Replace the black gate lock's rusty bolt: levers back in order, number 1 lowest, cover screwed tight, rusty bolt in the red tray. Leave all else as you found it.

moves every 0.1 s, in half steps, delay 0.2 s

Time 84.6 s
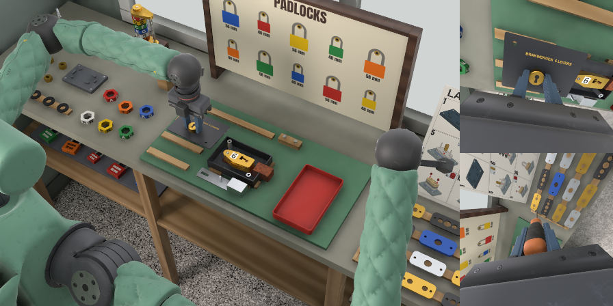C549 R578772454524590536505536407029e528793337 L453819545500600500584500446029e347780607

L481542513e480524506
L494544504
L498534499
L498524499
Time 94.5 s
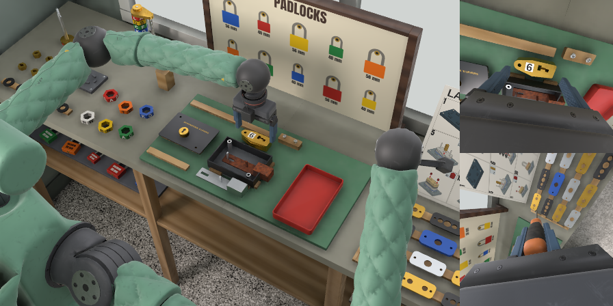C549 R578772454524590536505536407029e528793337 L499823539500600500584500446089e383780591

L514490400
L511490412499500497494
L507492430
L502494454500500500500
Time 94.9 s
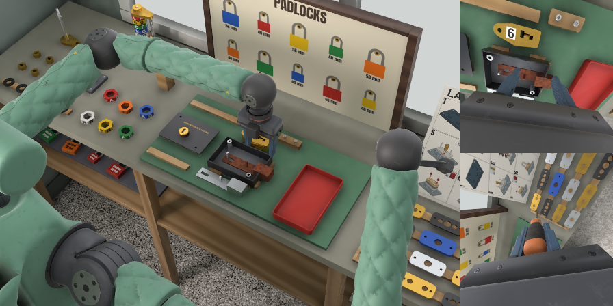C549 R578772454524590536505536407029e528793337 L502820520500600500584500446057e392777585

L500496478
hold
hold
hold
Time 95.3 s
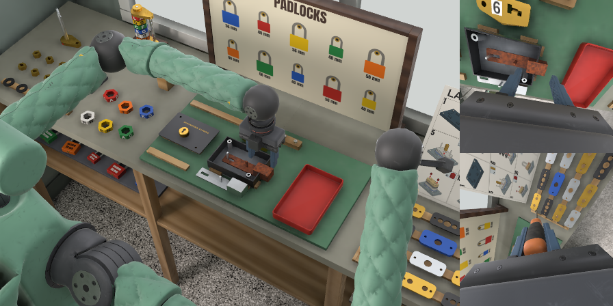C549 R578772454524590536505536407029e528792337 L503819512500600500584500446057e397777581

hold
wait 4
L496516498
L497536496
L497548496
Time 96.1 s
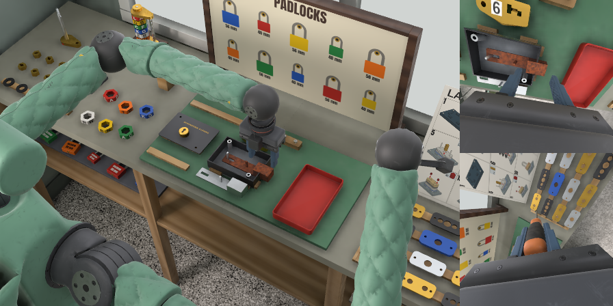C549 R578772454524590536505536407029e528792337 L503820512500600500584500446057e397777581

L498548499
L497540501
L496528498
L498510499
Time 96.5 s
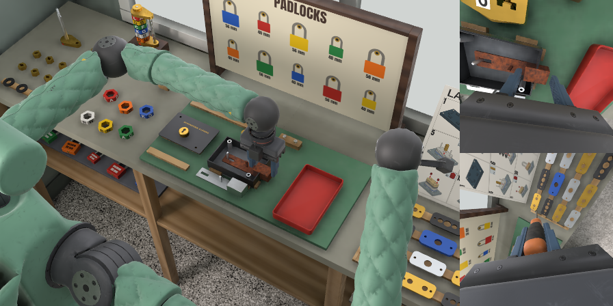C549 R578772454524590536505536407029e528792337 L503831511500600500584500446057e397782581

L498502499
hold
L496496498500500500460
L497496501500500500460
L497496501500500500460
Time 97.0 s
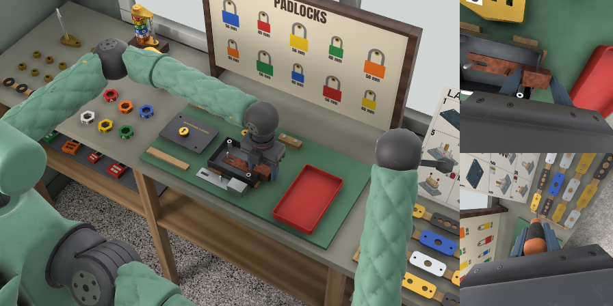C549 R578772454524590536505536407029e528792337 L503833511500600500584500446057e397784581

L498496499500500500460
L498496499501500498490
L496496498501500498490
L496496498500500500490
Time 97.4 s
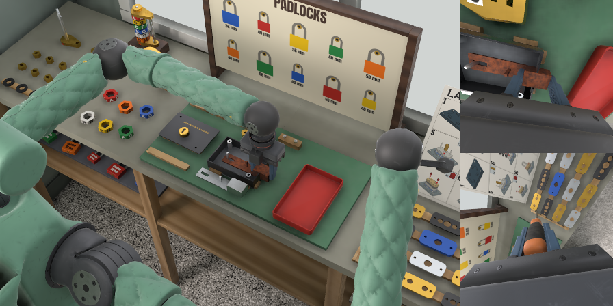C549 R578772454524590536505536407029e528792337 L503833511500600500584500446047e397784581

hold
hold
hold
hold
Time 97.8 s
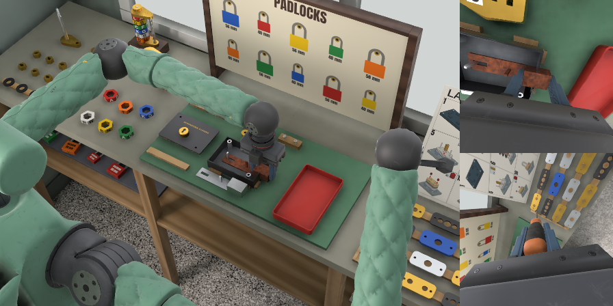C549 R578772454524590536505536407029e528792337 L503833511500600500584500446047e397784581

L497484501
L497470501
L498460499
L499454497
L502452496500494500500
L509452495500484500500
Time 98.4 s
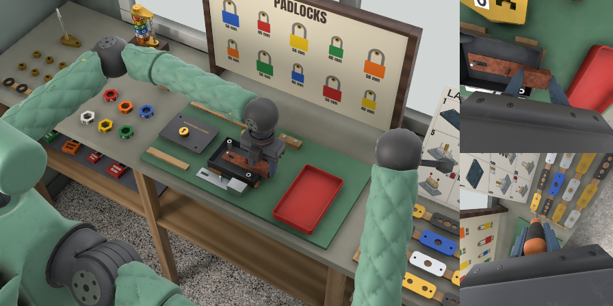C549 R578772454524590536505536407029e528792337 L503829511500600500584500446047e397782581

L525464490500464500500
L539476483500448500500
L544490481500440500500
L544496481500438500500
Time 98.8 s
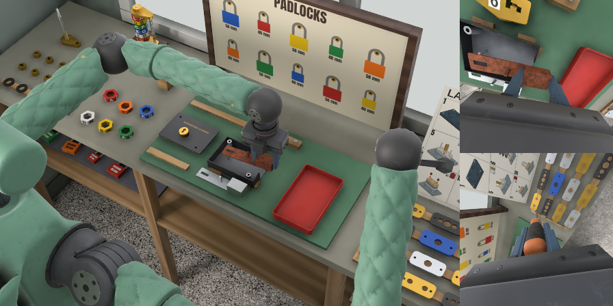C549 R578772454524590536505536407029e528792337 L506821510500600500591500458047e400777579

L544498481500440500500
L544500481501440498500
L544500481501438498500
L544498481500440500500
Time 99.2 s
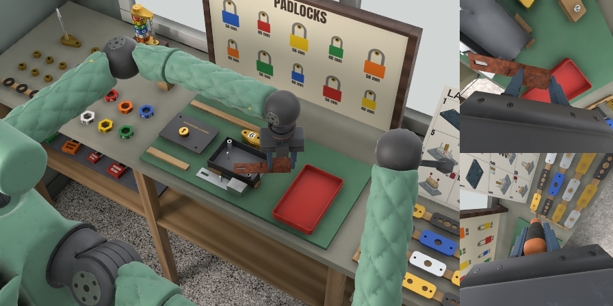C549 R578772454524590536505536407029e528792337 L516820506500600499600500503047e408775571

L544498481500438500500
L544498481500438500500
L544498481500440500500
L542498482500442500500
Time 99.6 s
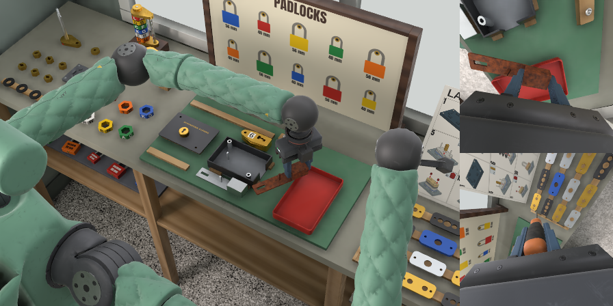C549 R578772454524590536505536407029e528792337 L527822502500600499588500547047e415774563

L534502485501450498500
L523504489501466498500
L509502495500484500500
L501498498
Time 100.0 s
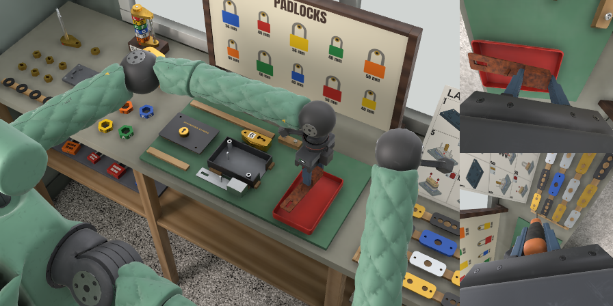C549 R578772454524590536505536407029e528792337 L536823498500600500561500580047e422774555

hold
hold
L501508498500498500500
L503524499
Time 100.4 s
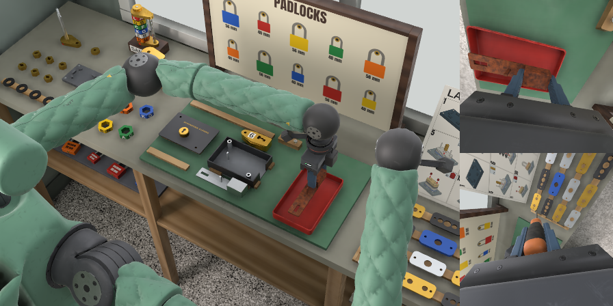C549 R578772454524590536505536407029e528792337 L538824498500600500555500584047e423774553

L500532500
L497530501
L496522500
L496512498
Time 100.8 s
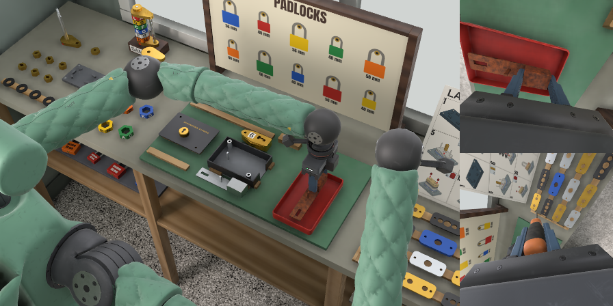C549 R578772454524590536505536407029e528792337 L539829498500600500554500584047e423777553

hold
L498496499
hold
hold
